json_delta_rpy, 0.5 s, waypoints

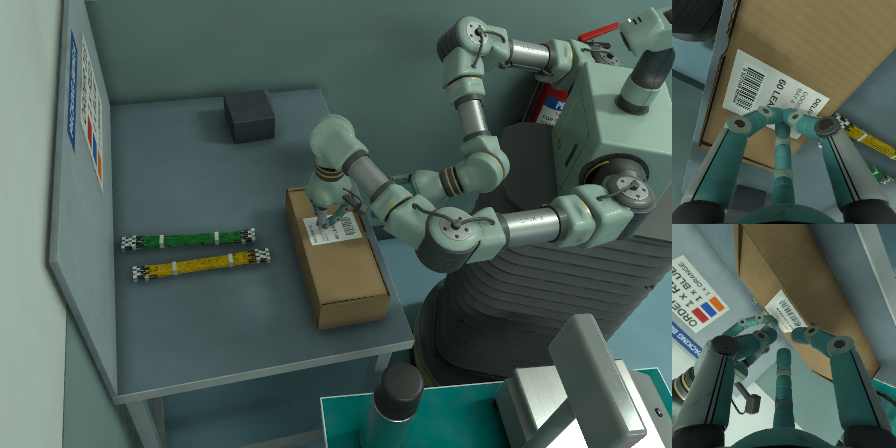R 486 197 138, 81 17 -56, -45 79 -42, 19, tips 0 -18 147, 16 9 147, -15 9 147. L 592 232 109, -3 -1 -100, 10 99 -1, 0, tips 0 5 147, 7 -4 146, -5 -4 147. Base. Camera 521 1061 1077, 4 -65 -76, -98 -17 9

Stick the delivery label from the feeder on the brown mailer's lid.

{"right": {"position": {"x": 0.2, "y": -0.4, "z": -0.5}, "grip": 0.13, "thumb": {"thumb_x": 0.0, "thumb_y": 0.6, "thumb_z": -0.4}, "index": {"index_x": 0.0, "index_y": 0.0, "index_z": -0.6}, "middle": {"middle_x": 0.2, "middle_y": 0.0, "middle_z": -0.6}}, "left": {"position": {"x": -10.7, "y": -4.9, "z": -9.4}, "rotation": {"roll": 0.3, "pitch": -1.5, "yaw": 0.1}, "thumb": {"thumb_x": 0.0, "thumb_y": -9.9, "thumb_z": -4.9}, "index": {"index_x": -9.9, "index_y": 6.2, "index_z": -6.0}, "middle": {"middle_x": 11.2, "middle_y": 8.4, "middle_z": -7.3}}, "base": {"forward": -0.1, "left": 0.2, "turn_left": 0.0}}
